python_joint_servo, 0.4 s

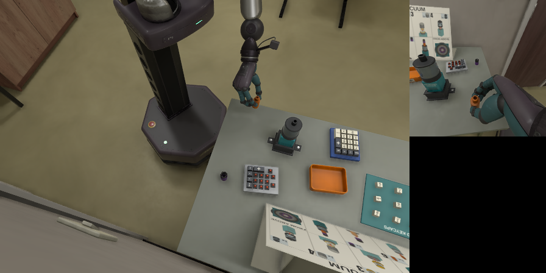R joints -85 75 -51 121 20 8 130, 451 106 90, 52 10 -85, 19 -98 0, 17, tips 15 29 124, 24 60 126, 6 61 125, -10 41 58, -21 41 53. Torso joints 741. Base. Camera 803 -312 891, -39 21 -89, 60 80 -7
arm.servo_j([-1.484, 1.301, -0.882, 2.116, 0.353, 0.139, 2.272])
arm.gripper.move(0.017)
arm.move_thumb(0.015, 0.029, 0.124)
arm.move_index(0.024, 0.060, 0.126)
arm.move_middle(0.006, 0.061, 0.125)
arm.move_ring(-0.010, 0.041, 0.058)
arm.move_little(-0.021, 0.041, 0.053)
torso.move(0.741)
base.move(0.000, 0.000, 0.000)

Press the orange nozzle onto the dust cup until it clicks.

arm.servo_j([-1.296, 1.061, -0.979, 2.064, 0.160, 0.060, 2.011])
arm.gripper.move(0.002)
arm.move_thumb(0.018, 0.048, 0.118)
arm.move_index(0.022, 0.049, 0.122)
arm.move_middle(0.006, 0.053, 0.122)
arm.move_ring(-0.010, 0.041, 0.057)
arm.move_little(-0.021, 0.041, 0.051)
